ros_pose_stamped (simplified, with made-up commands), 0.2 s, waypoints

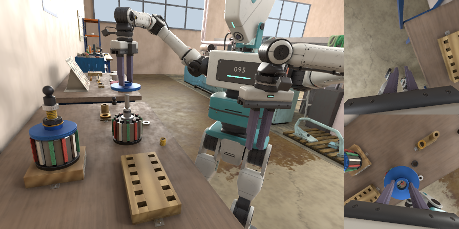R 419 -408 252, -1 0 -100, -99 -17 1, 50. L 476 154 157, 0 0 -100, 59 -80 0, 22. Base. Camera 1049 208 419, -81 -48 -33, -53 85 6
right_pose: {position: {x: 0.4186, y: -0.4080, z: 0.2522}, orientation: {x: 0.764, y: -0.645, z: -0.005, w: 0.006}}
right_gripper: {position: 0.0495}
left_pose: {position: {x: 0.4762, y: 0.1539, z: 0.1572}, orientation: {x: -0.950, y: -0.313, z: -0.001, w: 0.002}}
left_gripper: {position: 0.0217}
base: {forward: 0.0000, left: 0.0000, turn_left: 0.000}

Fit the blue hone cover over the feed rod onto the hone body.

right_pose: {position: {x: 0.4435, y: -0.3796, z: 0.2512}, orientation: {x: 0.765, y: -0.644, z: 0.000, w: -0.001}}
right_gripper: {position: 0.0401}
left_pose: {position: {x: 0.4760, y: 0.1540, z: 0.1574}, orientation: {x: -0.950, y: -0.313, z: 0.000, w: 0.002}}
